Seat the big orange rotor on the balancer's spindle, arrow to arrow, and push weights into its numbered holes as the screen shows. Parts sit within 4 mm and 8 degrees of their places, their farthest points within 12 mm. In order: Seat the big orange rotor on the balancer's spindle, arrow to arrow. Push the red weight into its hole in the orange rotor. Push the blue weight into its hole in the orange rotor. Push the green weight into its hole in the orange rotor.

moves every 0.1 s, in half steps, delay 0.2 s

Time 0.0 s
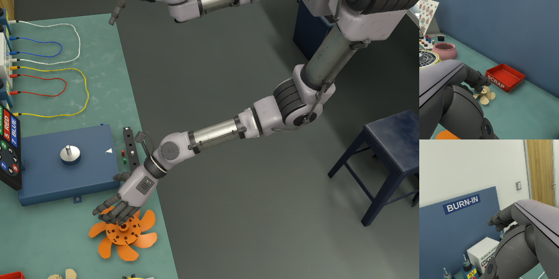C551 R437684522429558461437471572096t515488623i526605624m505606625r484606622l460602603e564661543 L453742401431571514523504597096t515512623i526395624m505394625r484394622l460398603e562667421

hold
B499499503
B496498509
B491495519
B487492530
B483489539
B479487548
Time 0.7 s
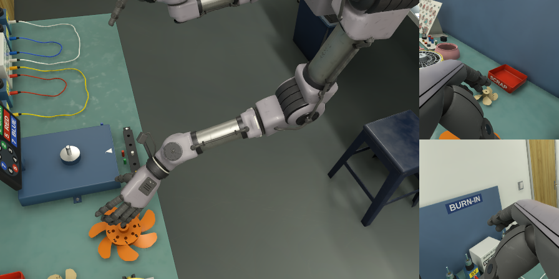C551 R436684519430558459435471571096t515488623i526605624m505606625r484606622l460602603e563661545 L456742399430571512521504598096t515512623i526395624m505394625r484394622l460398603e565667423

B476485556
B473483563
B470481570
B467479576
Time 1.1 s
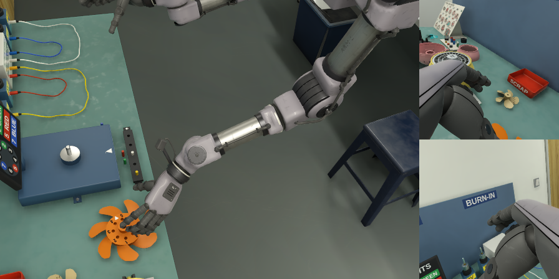C551 R437684509436558450427471562096t515488623i526605624m505606625r484606622l460602603e559661550 L472742392429571503508504600096t515512623i526395624m505394625r484394622l460398603e576667430

B466478580
B465476584
B464476585
B463475586
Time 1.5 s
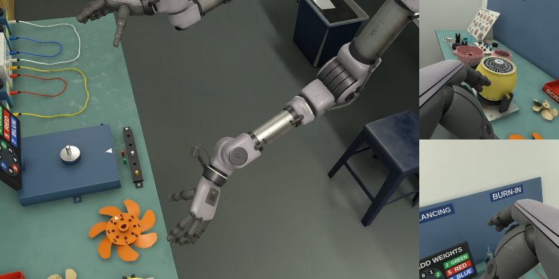C551 R440684492447558438415471545096t515488623i526605624m505606625r484606622l460602603e551661559 L499742385430571488487504599096t515512623i526395624m505394625r484394622l460398603e594667444

B464476585
B464476585
B465477582
B467478577
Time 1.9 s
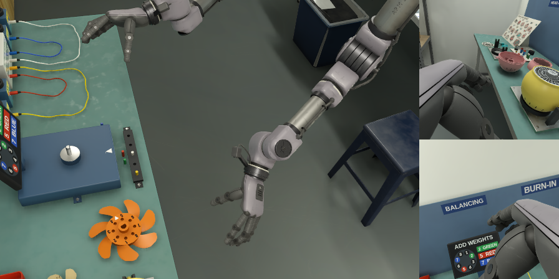C551 R448684475464558427407471523096t515488623i526605624m505606625r484606622l460602603e540661566 L531742385435571471463504593096t515512623i526395624m505394625r484394622l460398603e608667465

B469480573
B472482567
B474484560
B478486551
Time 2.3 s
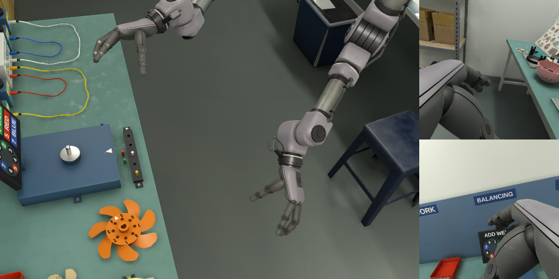C551 R459684461481558421404471502096t515488623i526605624m505606625r484606622l460602603e528661570 L560742392443571458444504583096t515512623i526395624m505394625r484394622l460398603e617667487

B482489541
B486491532
B490494523
B495497513
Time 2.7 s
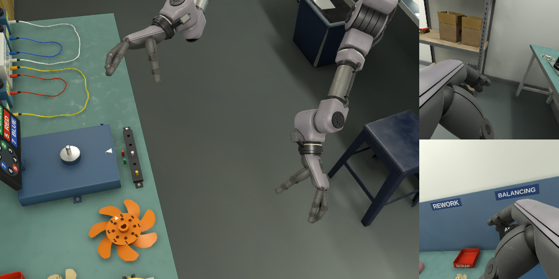C551 R468684453493558419405471487096t515488623i526605624m505606625r484606622l460602603e520661571 L578742400450571450432504573096t515512623i526395624m505394625r484394622l460398603e621667503

hold
hold
hold
hold
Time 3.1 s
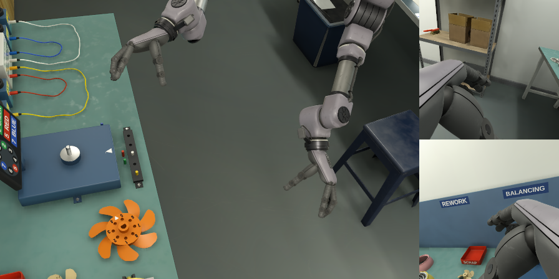C551 R471684450497558419406471483096t515488623i526605624m505606625r484606622l460602603e517661571 L583742403453571447428504570096t515512623i526395624m505394625r484394622l460398603e621667508

L500500500
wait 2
R500502500 L500502500
R500508500e500508500 L500508500e500508500
R500518500e500518500 L500518500e500518500
R500528500e500530500 L500528500e500530502
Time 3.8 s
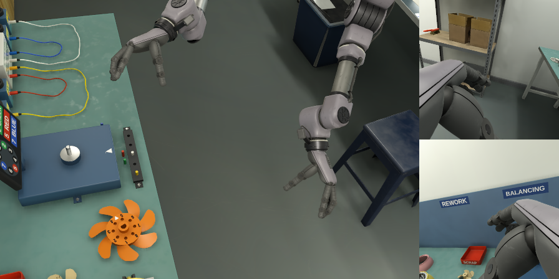C551 R471684451497558419406471483096t515488623i526605624m505606625r484606622l460602603e517661571 L583742403453571447428504570096t515512623i526395624m505394625r484394622l460398603e621667507

R500538500e500538500 L500538500e500538500
R500548500e500544500 L500548500e498544498
R500554500e498544500 L500554500e497544494
R500554500e498544500 L500554500e499544494
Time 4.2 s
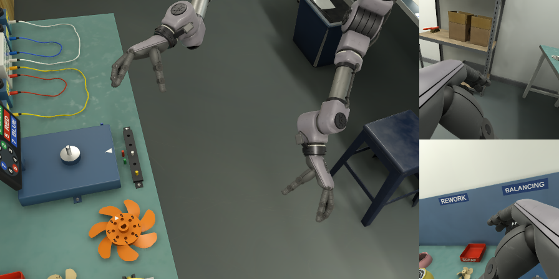C551 R471691450497558419406471483096t515488623i526605624m505606625r484606622l460602603e517667571 L583749403453571447428504570096t515512623i526395624m505394625r484394622l460398603e621672507

R500544500e500542500 L500546500e500542498
R500542500e500542500 L500542500e500542500
R500544500e500544500 L500544500e500544500
R500540500e500544500 L500540500e500544502
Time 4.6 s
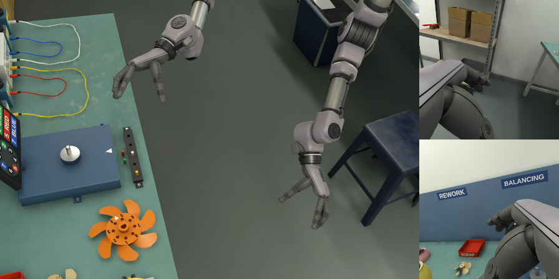C551 R471701450497558419406471483096t515488623i526605624m505606625r484606622l460602603e517676571 L583759403453571447428504570096t515512623i526395624m505394625r484394622l460398603e621681506

R500542500e500544500 L500542502e500544502
R500546500e500544500 L500546502e500544500
R500544500e500542500 L500544500e500544500
R500542500e500544500 L500544498e500544498
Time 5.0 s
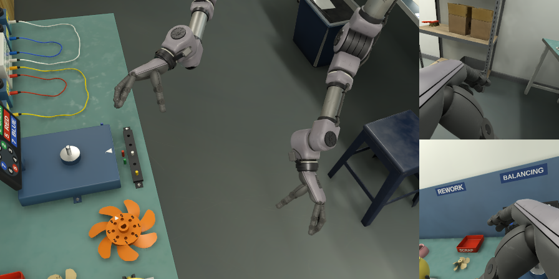C551 R471710450497558419406471483096t515488623i526605624m505606625r484606622l460602603e517685571 L583768403453571447428504570096t515512623i526395624m505394625r484394622l460398603e621690506

R500542500e500544500 L500542500e500546502
R500544500e500544500 L500544502e500544502
R500544500e500544500 L500544502e500544500
R500546500e500544500 L500544500e500544498
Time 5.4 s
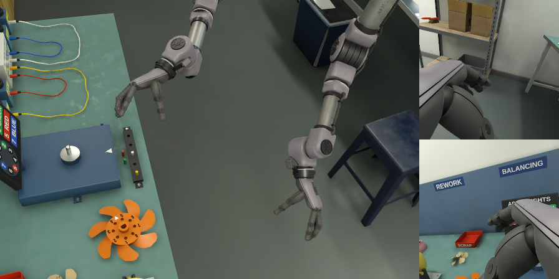C551 R471719450497558419406471483096t515488623i526605624m505606625r484606622l460602603e517694571 L583777403453571447428504570096t515512623i526395624m505394625r484394622l460398603e621699506

R500544500e500544500 L500544498e500544500
R500542500e500544502 L500542500e500544500
R500542500e500544500 L500544500e500544500
R500542500e500544500 L500542500e500544502
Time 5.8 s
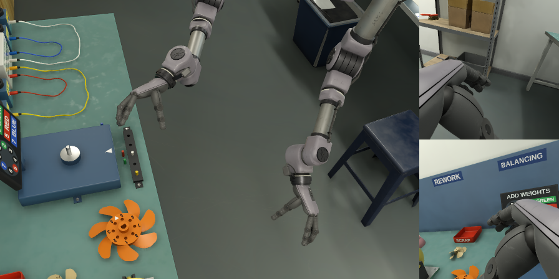C551 R471728450497558419406471483096t515488623i526605624m505606625r484606622l460602603e517703571 L583786403453571447428504570096t515512623i526395624m505394625r484394622l460398603e621708506

R500544500e500544500 L500544500e500544500
R500544500e500544500 L500544500e500546502
R500538500e500544502 L500540500e502544504
R500532500e502544502 L500532500e503546508
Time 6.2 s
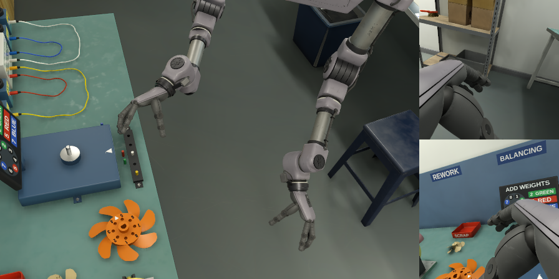C551 R471737450497558419406471483096t515488623i526605624m505606625r484606622l460602603e517712571 L583795403453571447428504570096t515512623i526395624m505394625r484394622l460398603e621717506

R500524500e502534502 L500522500e503534508
Re500516500 L500512500e502516504
R500504500
hold
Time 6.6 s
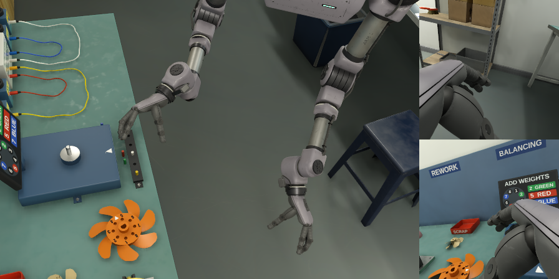C551 R471743451497558419406471483096t515488623i526605624m505606625r484606622l460602603e517720571 L583801403453571447428504570096t515512623i526395624m505394625r484394622l460398603e621726508

hold
hold
Rm500498500
R500500500m500481499r501490501l500498501
Rm500456485r504458494l505476507
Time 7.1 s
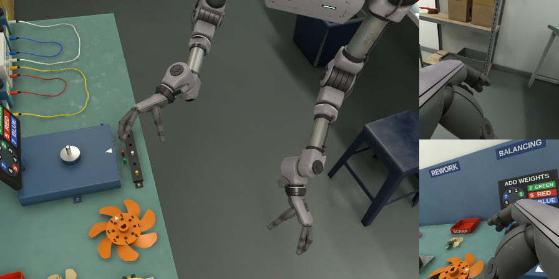C551 R471743450497558419406471483096t515488623i526605624m505606625r484606622l460602603e517721571 L583801403453571447428504570096t515512623i526395624m505394625r484394622l460398603e621726507

Ri500499500m500445462r505437467l511447495
Rm500460457r503450447l512440467
Rm500483470r501479458l507463454
Ri500501500r500497480l501491467
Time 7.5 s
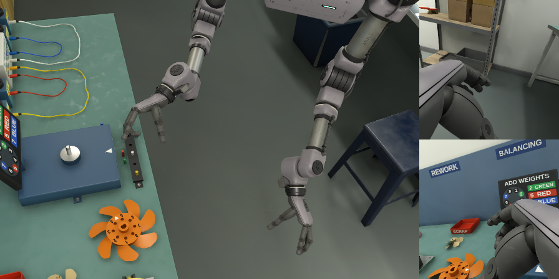C551 R471743450497558419406471483075t515488623i526604625m505552598r489549602l469559605e517721571 L583801403453571447428504570096t515512623i526395624m505394625r484394622l460398603e621726507

Rm500499494r500499494l499502485
Ri500498501m500500495r500500495l500501494
R493504487502496498500t500503501i499492501
R481512468506492495500t500507501i499489501r500501498
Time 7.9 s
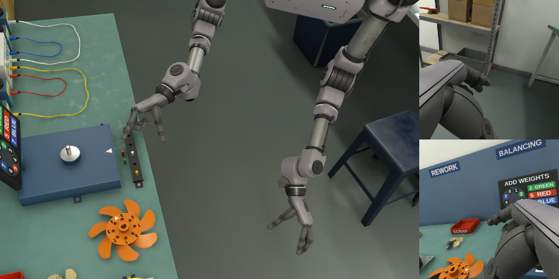C551 R471743450497558419406471483071t515488623i526605624m505543577r489539569l473538562e517721571 L583801403453571447428504570096t515512623i526395624m505394625r484394622l460398603e621726507

R469522445511484493500t500510501i499489500l500500499
R460532430517478489500t500511501i499490500
R456538426519474488500t500510500i499490500
R458542428521472488500t500510500i499490500
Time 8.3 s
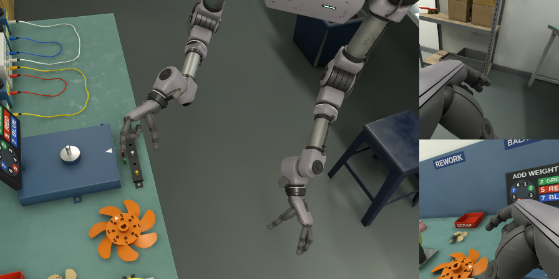C551 R467747443506562422406476474056t515497624i525592626m505543574r489540566l473537560e514722565 L583801403453571447428504570096t515512623i526395624m505394625r484394622l460398603e621726507

R462544432523472490500t500511500i499490500
R464544433525472492500t500511500i500495500
R464544431525472492500t500510500i500495500
R464548431525472492500t500503500i500494499
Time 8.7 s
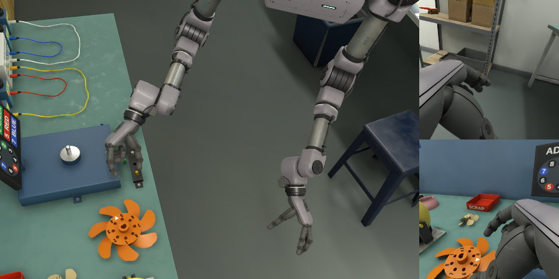C551 R459756429526571435412489453036t515510625i523579626m505543574r489540566l473538559e504723548 L583801403453571447428504570096t515512623i526395624m505394625r484394622l460398603e621726507

R468548431523472494500t501513498i499482496m500500497r500500498l500500498
R472552431522474496500t500498500i500500501m500501500r500501500l500500501
R479548438520478498500t500499500i501505501m500500501r500500501l500500501
R490540453516484499500r500500501l500500501
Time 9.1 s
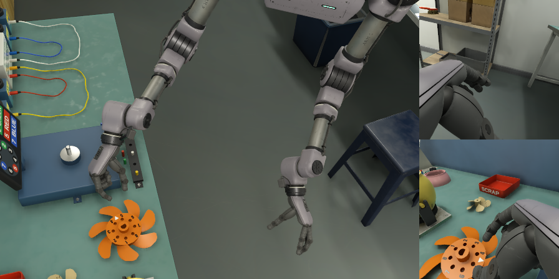C551 R452766415541578454423503436019t516521624i522566624m505543573r489540565l473538558e495719526 L583801403453571447428504570096t515512623i526395624m505394625r484394622l460398603e621726507

R498528476510490501500
Ri500501500
R500504500
hold
